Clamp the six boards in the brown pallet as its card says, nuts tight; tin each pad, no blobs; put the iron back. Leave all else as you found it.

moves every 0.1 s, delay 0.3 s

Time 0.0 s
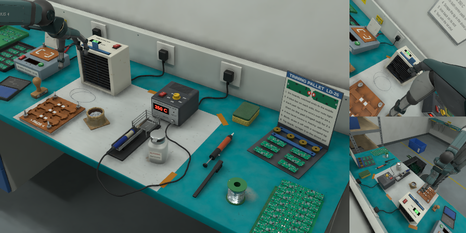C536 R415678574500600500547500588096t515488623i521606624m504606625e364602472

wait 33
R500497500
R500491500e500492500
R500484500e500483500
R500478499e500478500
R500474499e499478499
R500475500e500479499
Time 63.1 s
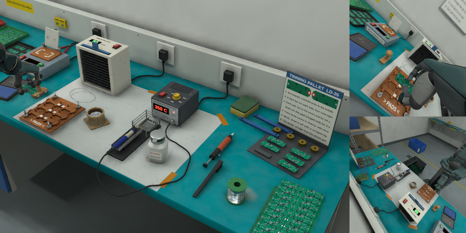C536 R381699555498600501554500584009t518530606i518563608m507544566e347571489

Ri500498499
R500502501
R501512502
R503523504500501500500
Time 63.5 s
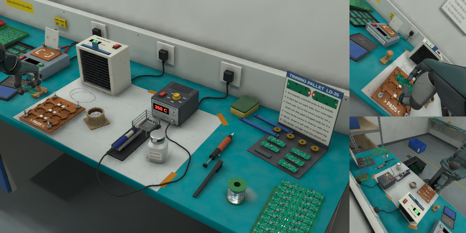C536 R380699555498600502554500584010t518529606i518564608m507544567e347571489

R504534506
R504539506501501501500
R504534505
R503523503500501500500t500501499i501497498
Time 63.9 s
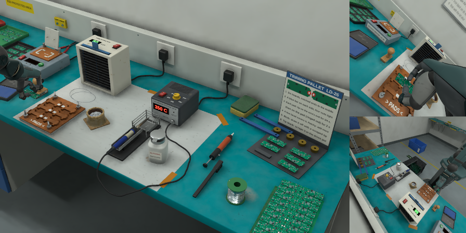C536 R381708557497600502554500584010t518529606i518564608m507544567e353575499

R501511501i501497499m500500499
R500503500t500501500
Ri500498499m500499500
hold
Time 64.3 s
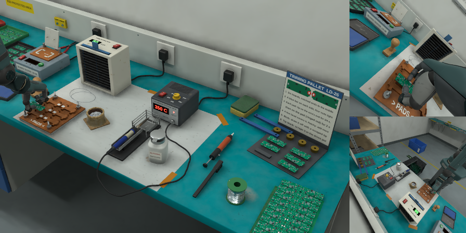C536 R382719558496600502555501583010t518529606i518563608m507544567e359582510

hold
R499506496503501499500
R497511493504501498500
R498511494503500498500
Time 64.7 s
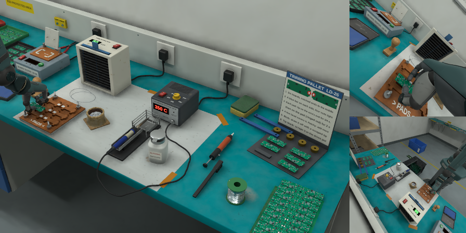C536 R382719558496600502555500583010t518529607i518563608m507544567e359582510

R499509497
R499508499
R500506500t500500499m500500501
R500504500
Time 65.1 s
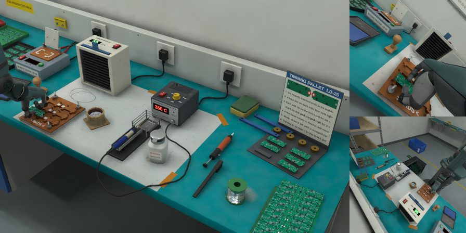C536 R382724556499600506556495583009t518529607i518563608m507544567e362586514

hold
Rm500500501
hold
Rm500500501
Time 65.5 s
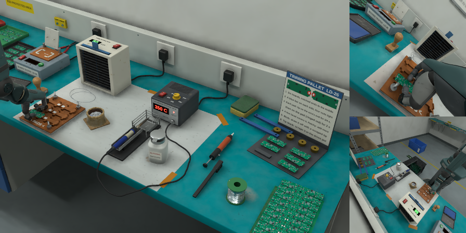C536 R382725556499600506556495583010t518529606i518564608m507544568e363587516

hold
Rm500500501
hold
Ri500498499
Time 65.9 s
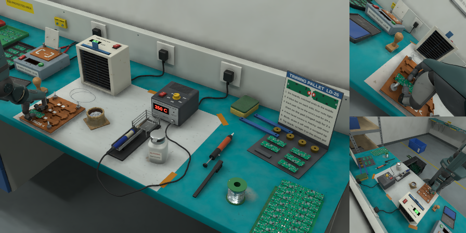C536 R382725556499600506556495583010t518529606i518564608m507543569e363587516

Ri500499500
Rt500499500i500501500
Rt500497501i500503500m500500499
hold
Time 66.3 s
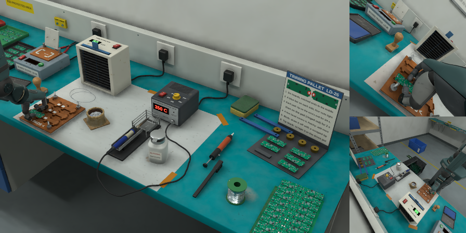C536 R382725556499600506556495583010t518529606i518564608m507543570e363587516

Rt500498500
R501499500m500500502
R500492500t499500500m500500504
R500482500m500500504
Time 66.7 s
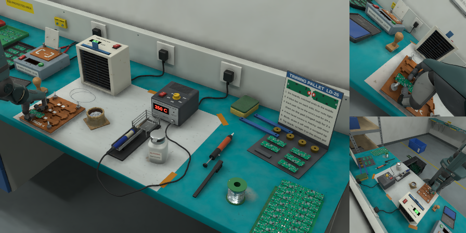C536 R382726556499600506556495583014t518526606i518567608m507543569e363587516

R500470500m500500503
R501460501i500501500
R501453501
R501449501m500500501
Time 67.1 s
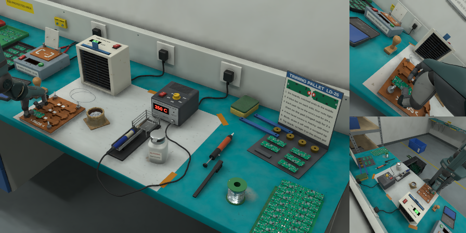C536 R382718557499600506556495583014t517526606i518567608m507543573e359581509

R500447500
R499446498
R504448496500501500500
R512452494500502499500
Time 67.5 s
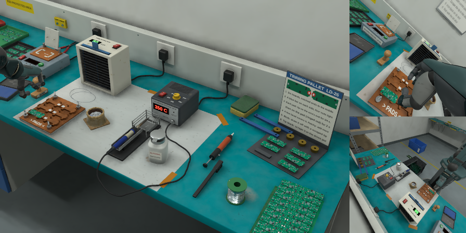C536 R382696557499600507556495583015t517526607i518568608m507543574e346570488

R526468490499504497500
R540487486498506496500
R548501483497507495500
R550507482497507495500
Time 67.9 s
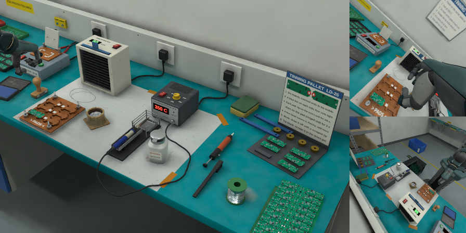C536 R388677554502600506558494581015t517526607i518568608m507543574e336567471

R551508480497506495500
R552509480497506494500
R552510480497505494500
R552510479496505495500
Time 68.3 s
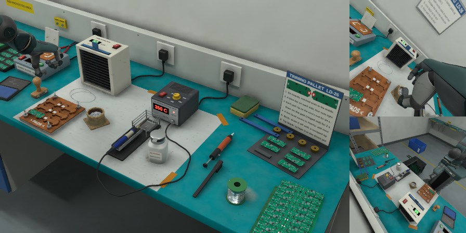C536 R408678547508600502566493575015t517526607i518568608m507543574e342568476

R552509480496504495500
R551510480496504495500
R551510479496503495500
R551510479495503495500
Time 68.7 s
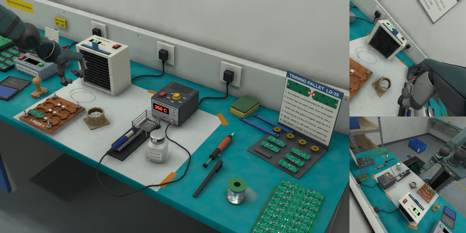C536 R430682539515599496570492571015t517526607i518568608m507543574e353570481

R551510480495502496500
R551510480495502496500
R551510480496502495500
R551510480496501495500
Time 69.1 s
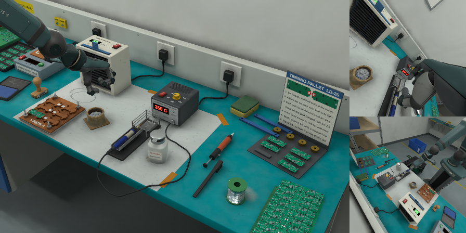C536 R452685531521597488573493568015t517526607i518568608m507543574e366575485

R550510481495500496500
R550510481495500496500
R550510481495500496500
R550510481495499496500
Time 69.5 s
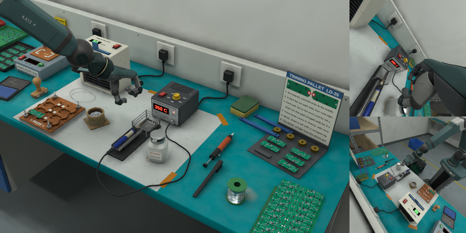C536 R474689523526595481574494567015t517526607i518568608m507543574e379582486

R550510481494499496500
R549510481494499496500
R549510482495499496500
R549510482495499497500
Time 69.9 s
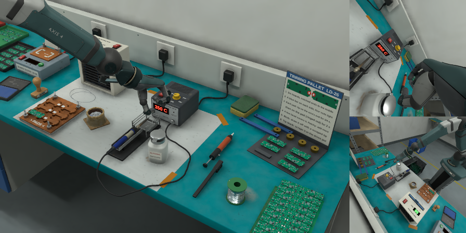C536 R495693515530592474573496568015t517526607i518568608m507543574e393592486

R549510482494498497500
R547510482494498497500
R538509486496498497500
R528507490497499497500
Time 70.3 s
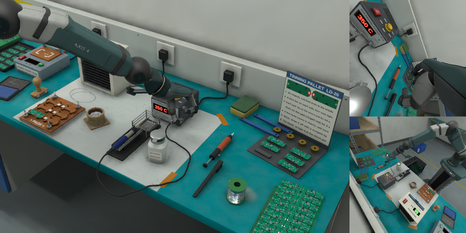C536 R517696507534588467571499570015t517526607i518568608m507543574e405607484

R516504495498499498500
hold
hold
hold
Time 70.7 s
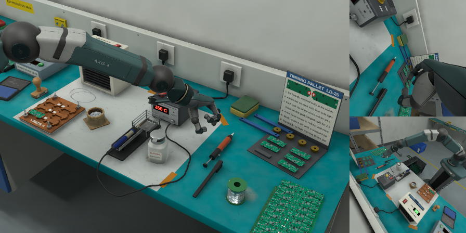C536 R530699502537585463570500571015t517526607i518568608m507543574e412619483

hold
B503500498
B513500494
B526500487
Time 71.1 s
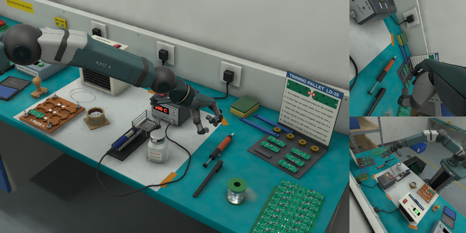C536 R530699502538585463570500571015t517526607i518568608m507543574e412619483

B538499480
B548499475
R501500499 B556499473
R501501500 B561498471
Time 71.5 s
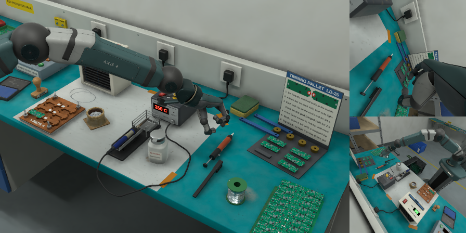C536 R540699500536585462573500569015t517526607i518568608m507543574e421619485

B562498468
B559498471
B553499475
B545499479
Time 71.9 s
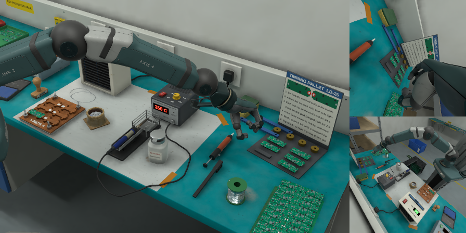C536 R565699493533585459579500562015t517526607i518568608m507543574e445619489

B535499482
R499499500 B523500488
hold
hold
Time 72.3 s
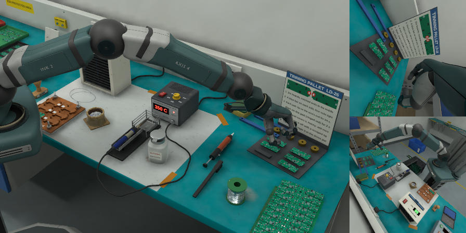C536 R584699486529585456583500556015t517526607i518568608m507543574e464619491

hold
hold
hold
hold
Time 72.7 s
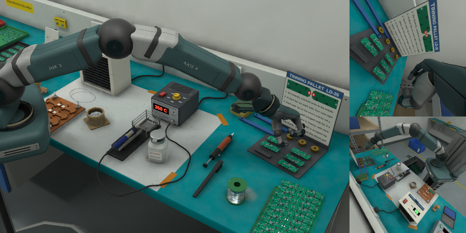C536 R586698486530585456583500556015t517526607i518568608m507543574e466619491

hold
hold
R501507502
R502513503
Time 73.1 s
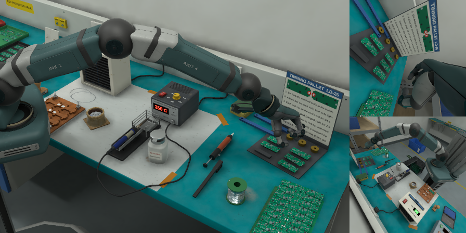C536 R586699486529585456583500556015t517526607i518568608m507543574e466619491

R502516503
R502515503500500500500
R502515504
R503516504500499500500
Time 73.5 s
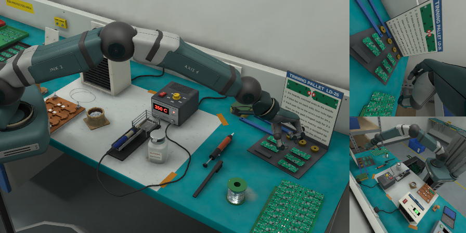C536 R586703487529585457583500556015t517526607i518568608m507543574e468622492

R502516504
R502515504
R502516504
R503516504
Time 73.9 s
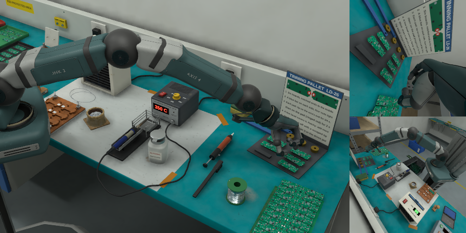C536 R587710489530585457582500557015t517526607i518568608m507543574e469627492

R502515504
R502513503
R501508502500500500500
hold
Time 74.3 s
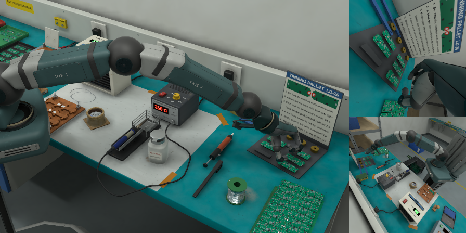C536 R588717490530585457582500557015t517526607i518568608m507543574e471633493

R500500500
hold
hold
R501509502499499499500
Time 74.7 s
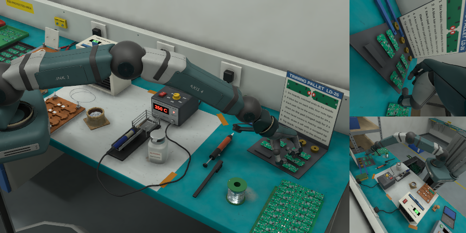C536 R589719491530586457582500557015t517526607i518568608m507543574e471635493

R502518504
R502519504
R500513502
R499506501
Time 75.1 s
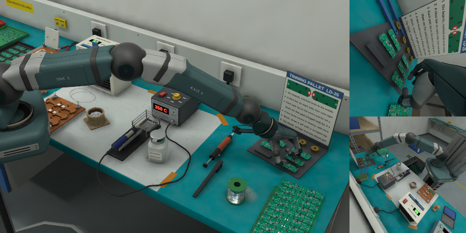C536 R589723492531585457581500558015t517526607i518568608m507543574e472638494

hold
R500500500
Rt500505500i500495500
hold
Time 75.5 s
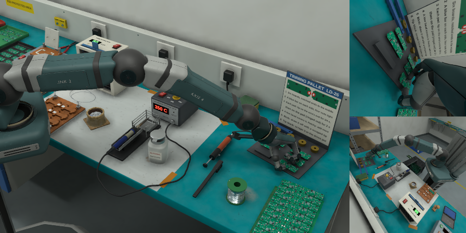C536 R589727492531585457581500558015t517526607i518568608m507543574e472641494

Ri500495500
Rt501500500i500499500
Rt500500499i500498499m500500499
Rt500501498i500497498m500500497
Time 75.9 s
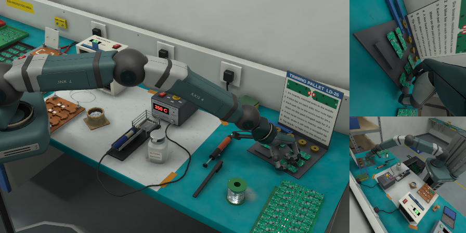C536 R589727492531585457581500558010t517529607i517564608m507543574e472641494

Rt500502499i501496499
Rm500500497
Rm500500497
Rm500500497
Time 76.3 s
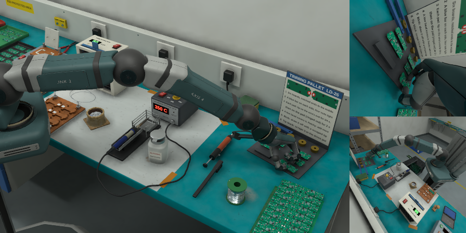C536 R589727492531585457581500558010t517529606i518564608m507543572e472641494

Rm500500497
Rt500503498
R500501500501501501500t500504498i500495498m500500497
R500501500504504503500t500505498m500500497
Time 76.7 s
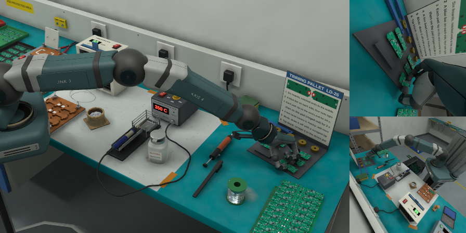C536 R589727492531585457581500558010t517529607i518564608m507543568e472640494

R501501499507507504500i501494497
R501501499507508504500m500501498
R500501499507508503500m500501498
R500501500507508503500
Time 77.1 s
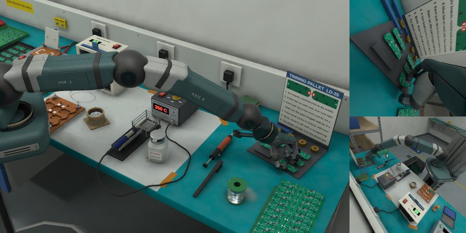C536 R589727492525588461585499553010t517529607i518564608m507543565e473642494

R500501499507508504500
R500501499507509504500
R500501499507508504500
R500501500506507503500t501504497i501495498
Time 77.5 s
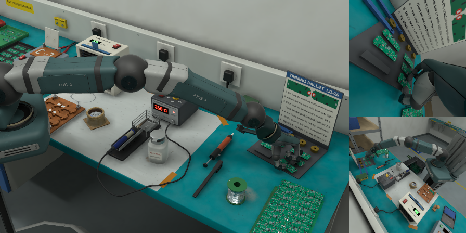C536 R589727492516593468590499543010t517529607i518563608m507544563e473646493

R500501500504504502500t500502499i500498499
Rt500499500i500501500
R500501499500500500500t500497500i500503500
Rt499496500i499504500
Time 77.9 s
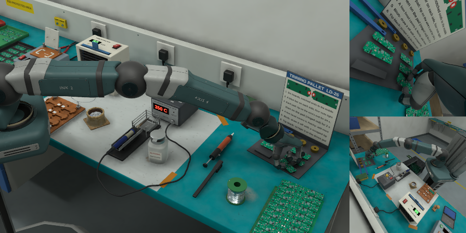C536 R588727492509596475594500533010t517529607i518563607m507544563e473649493

Rm500500501
Rt500499500m500499505
R500500501i500501500m500500506
R500502501t501503499i500498500m499499510
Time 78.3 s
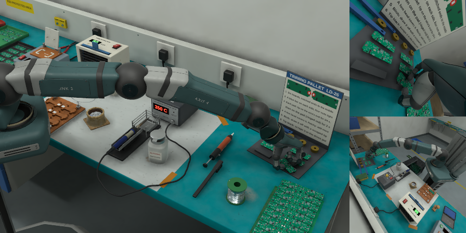C536 R588727492509596475594500533016t516525607i517567607m507544563e473650492

R500502500t501506499i500495500
hold
Ri501495500
Rt500499500i500499500
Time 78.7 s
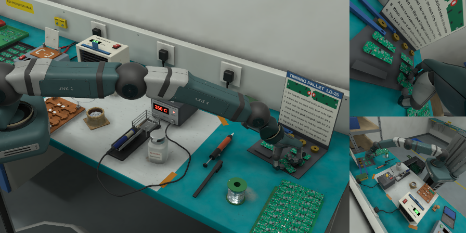C536 R589728492509596475594500533012t517527606i517566607m506543573e473650493

Rt500501499i501497498m500501498
Rm501500497
Rt500503499i500496498
Ri500496499m500500497
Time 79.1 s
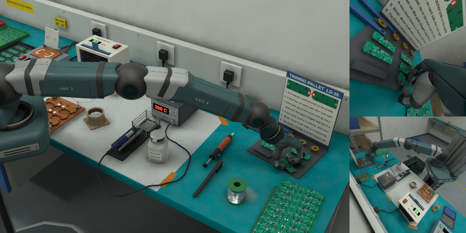C536 R589728492509596475594500533011t517528606i518565608m506543574e473650493

R500501500t501504499i501495499m500500497
Ri501494498m500500497
Rm500500497
hold
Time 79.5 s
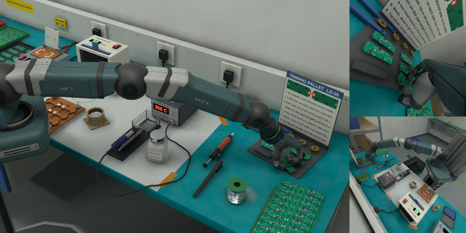C536 R588728492509596475594500533010t517529606i518565608m506543570e473650493

R500500500m500500497
R500494500
R500485500t500504498i501495498m500500497
R500472500t499502499i500497499m500501498
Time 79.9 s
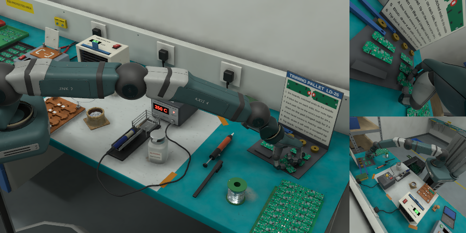C536 R588728492509596475594500533010t518529607i518564608m506543567e473650493

R500462500i500498499m500501500
R500455500m500501502
R500450500m500500503
R500447499
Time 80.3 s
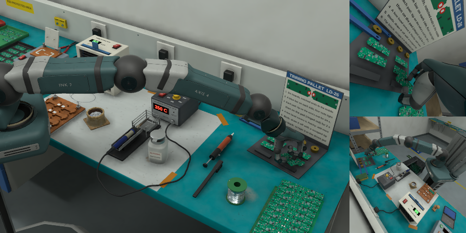C536 R589717492509596475594500533011t518529607i518564608m506544564e473641493

R499447500
R498447501
R495449503
R483459509
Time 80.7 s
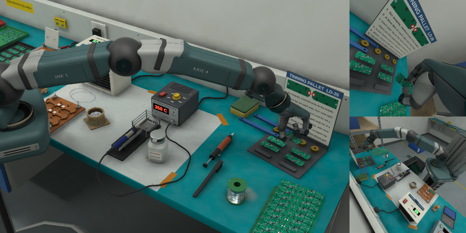C536 R588694492509596475594500533011t517529607i518564608m506544567e470629493

R469473516501499501500
R459489522501498501500m500500501
R456502524501498501500i500496499
R455509525502498501500t501503498i501496498m500500499
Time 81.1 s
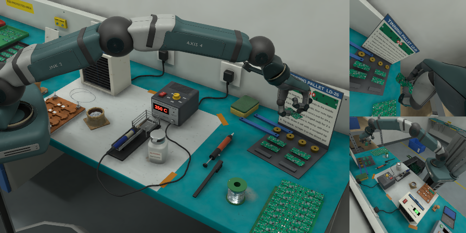C536 R581677496509597476594500534011t517529607i518564608m506544567e463612494

R454510525502498501500m500500498
R453509526502497502500t500504498i501495498m500500497
R454509525501497502500m500500497
R455510526501497502500i501495498m500501498
